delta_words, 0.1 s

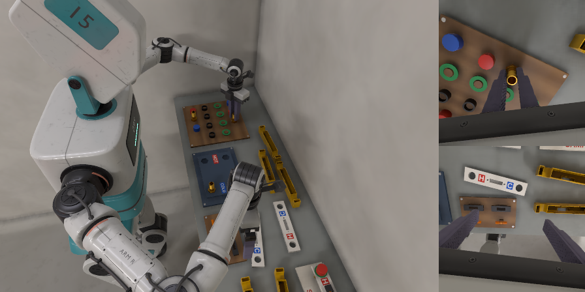R 58 824 434, 0 100 0, 10 0 -99, 128. L 55 959 1091, 0 100 0, 71 0 -70, 19. Base. Camera 991, -1 73 68, 100 2 0

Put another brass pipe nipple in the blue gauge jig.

R right 0 L left 1 up 3 close 19
